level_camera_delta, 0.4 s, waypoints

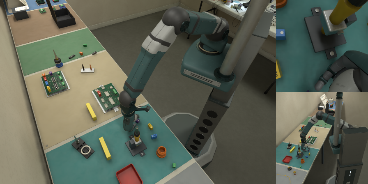R -9 835 518, 29 80 53, -39 60 -70, 21, tips 17 11 124, 19 53 121, 6 42 69. Base. Camera 849, 1 75 66, 100 -1 0

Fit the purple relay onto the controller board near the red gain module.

R501470500498499502491t499517498i498504502m500502505 B500500500
